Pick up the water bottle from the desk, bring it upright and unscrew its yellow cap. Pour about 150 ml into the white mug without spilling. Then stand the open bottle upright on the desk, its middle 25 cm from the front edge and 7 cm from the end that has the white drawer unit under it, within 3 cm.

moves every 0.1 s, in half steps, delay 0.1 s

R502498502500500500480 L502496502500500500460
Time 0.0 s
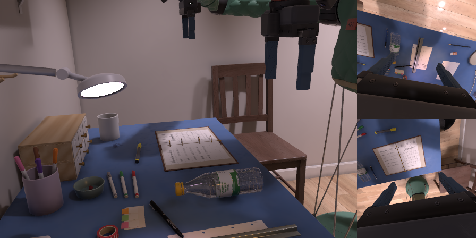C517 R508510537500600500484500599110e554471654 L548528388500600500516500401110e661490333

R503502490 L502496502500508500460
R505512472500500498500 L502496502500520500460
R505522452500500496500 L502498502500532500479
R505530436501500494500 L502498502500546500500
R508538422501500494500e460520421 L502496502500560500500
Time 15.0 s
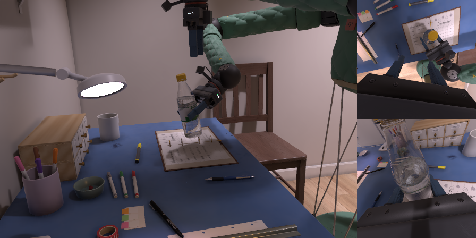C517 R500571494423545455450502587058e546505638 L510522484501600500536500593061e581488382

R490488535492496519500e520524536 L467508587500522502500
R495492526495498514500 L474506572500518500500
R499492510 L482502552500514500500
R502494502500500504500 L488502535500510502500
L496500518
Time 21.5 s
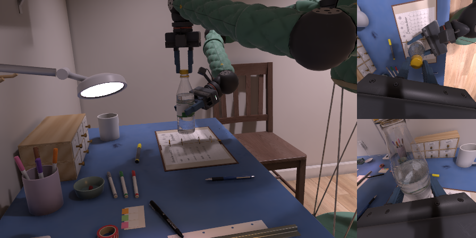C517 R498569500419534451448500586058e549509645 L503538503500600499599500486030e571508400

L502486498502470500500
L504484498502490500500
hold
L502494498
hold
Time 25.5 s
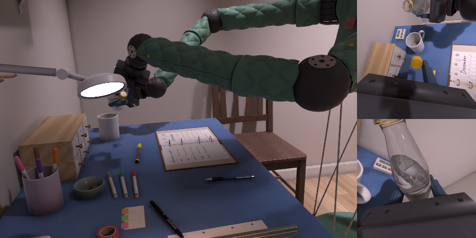C517 R420572568404519522497417555058e544493637 L446557507456572553589543516030e575532407

R491518493526500503500e486548458 L472512499509500509500
R495512493520500502500 L480508500507500507500
R495504493514500501500 L486502503505500507500
R500502496508500501500 L494502499
hold
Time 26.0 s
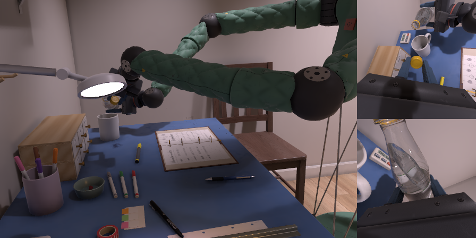C517 R417576567404513525498409540058e542497632 L440560508452566558586547518030e575537410

hold
hold
R502494498502500500500
hold
hold
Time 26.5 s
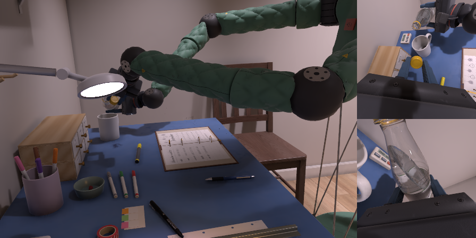C517 R417576567404513525498408540058e542497631 L440560507452566557586547518030e575537410

hold
hold
R506504501512500501500
R510512501526498501500e491534471
R508506501528498501500e496542481
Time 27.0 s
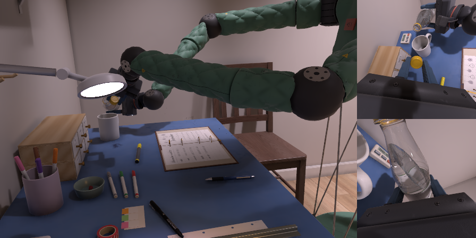C517 R418578567404511526498405531058e542499631 L440560507452566557586547518030e574537410

R504492502526500503500 Le492498515
R502488502520500502500
R502488500514500501500
R504492500510500501500e496526483
R502492500508500501500e497530486
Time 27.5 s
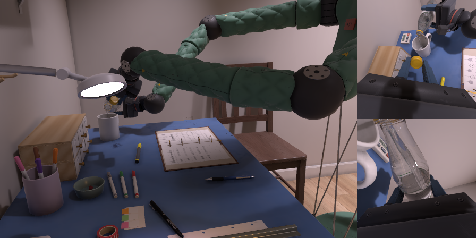C517 R418578568404506527498401515058e542500630 L440560507452566557586547518030e574536409

R502494500506500501500e497532486
R502492500504500502500e499530488
Re497528486
R502492498
R502494496502500500500
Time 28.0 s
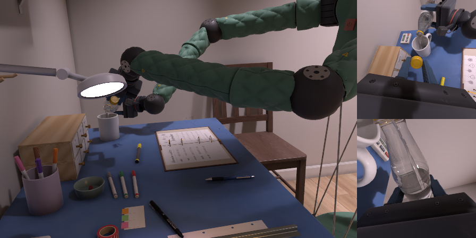C517 R418577568404504527499401512058e543503631 L440560508452566557586547518030e574536409

hold
R504494498502500500500
R504492500504500500500
hold
hold
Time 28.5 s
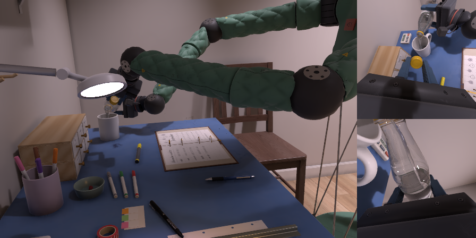C517 R418577568404503527499400509058e543503631 L440560507452566557586547518030e574536409

R502494498502500500500
hold
hold
R502492498502500500500
hold
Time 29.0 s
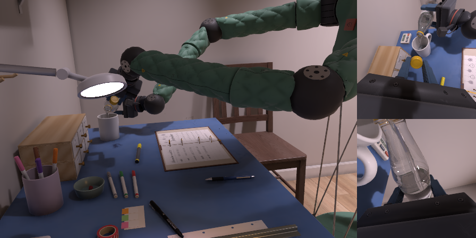C517 R418577568404503527499400508058e543503631 L440560507452566557586547518030e574536409

R502492498502500502500
hold
R502494498502500500500
R502492498
R502492498502500500500
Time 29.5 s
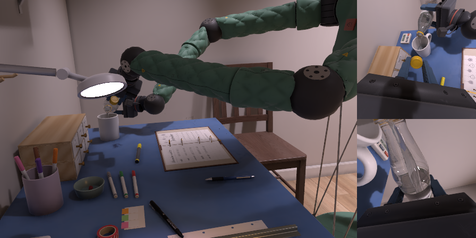C517 R418576568404503527499400507058e543503631 L440560507452566557586547518030e574536409

hold
R502492498502500500500
R502492498504500500500
hold
hold
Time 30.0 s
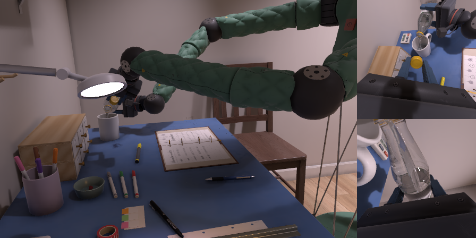C517 R418576568404502527499400505058e542502631 L440560507452566557586547518030e574536409

R504492500
R504492500502500500500
R502492498
R502492496502500500500
hold
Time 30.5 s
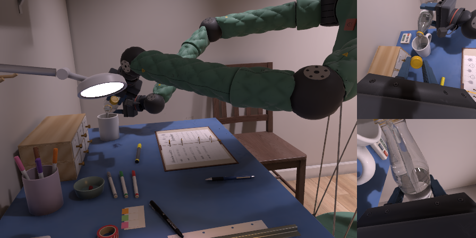C517 R418575568404502527499400504058e542502631 L440560507452566557586547518030e574536409

R502496500500500502500
R502500500496500502500
hold
hold
hold
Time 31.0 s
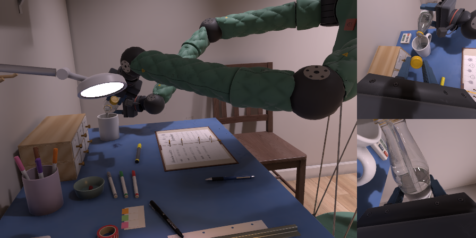C517 R418576568404502527500400505058e543503631 L440560508452566557586547518030e574536409

hold
hold
hold
R502494500
hold
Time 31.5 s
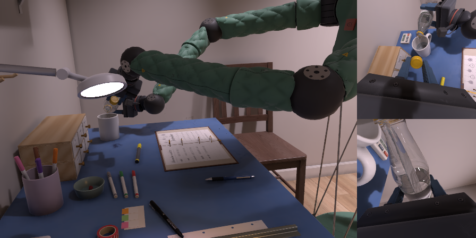C517 R418576568404502527500400505058e543503631 L440560507452566557586547518030e574536409

hold
hold
hold
R504502498488500499500
R504508498476500497500
